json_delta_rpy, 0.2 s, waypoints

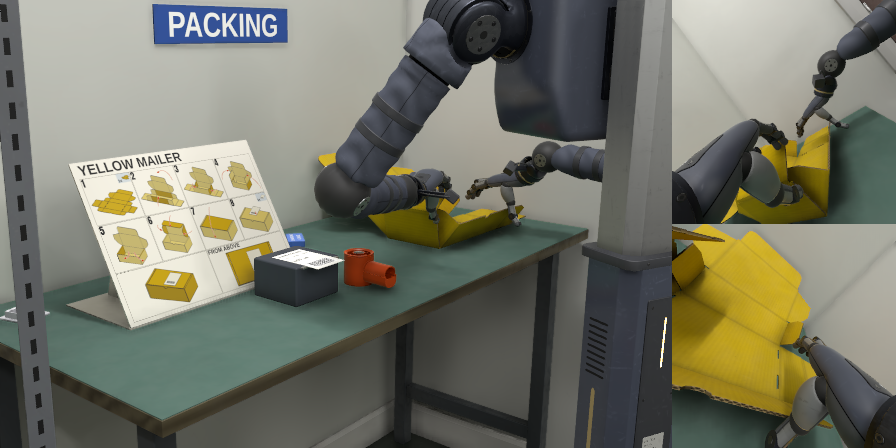R 589 -245 44, 25 5 -97, 95 17 25, 96, tips 15 -36 106, 21 130 107, 4 130 109, -13 131 104, -31 125 83. L 496 -27 108, 43 -56 -70, -43 56 -71, 63, tips 15 -8 125, 23 -86 125, 6 -86 125, -10 -40 66, -22 -39 59. Base. Camera -991 974 486, 87 -43 -23, -44 -90 0

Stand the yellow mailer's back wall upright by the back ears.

{"right": {"position": {"x": -2.2, "y": 0.0, "z": 1.5}, "rotation": {"roll": -0.1, "pitch": 0.0, "yaw": 0.0}, "thumb": {"thumb_x": 0.0, "thumb_y": 0.1, "thumb_z": 0.0}, "middle": {"middle_x": 0.1, "middle_y": 0.2, "middle_z": -0.1}, "ring": {"ring_x": 0.1, "ring_y": 0.0, "ring_z": 0.0}, "little": {"little_x": 0.5, "little_y": -0.2, "little_z": 0.3}}, "left": {"position": {"x": -1.2, "y": -0.4, "z": 0.7}, "rotation": {"roll": 0.1, "pitch": 0.0, "yaw": 0.0}, "thumb": {"thumb_x": 0.1, "thumb_y": 0.1, "thumb_z": 0.0}, "index": {"index_x": -0.1, "index_y": 0.1, "index_z": 0.0}, "middle": {"middle_x": 0.0, "middle_y": 0.3, "middle_z": 0.1}, "ring": {"ring_x": -0.1, "ring_y": 0.6, "ring_z": -0.5}, "little": {"little_x": 0.2, "little_y": 0.0, "little_z": -0.1}}}
